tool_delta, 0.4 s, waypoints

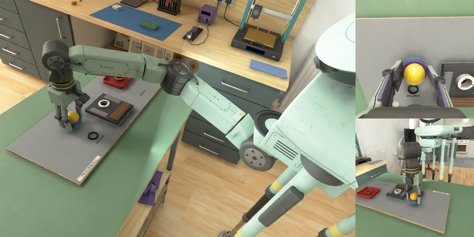R -283 608 556, 0 100 0, 39 0 92, 56. Base. Camera 659, 10 70 70, 99 -15 0

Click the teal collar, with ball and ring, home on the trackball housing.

R499499470500500500490 B500500500
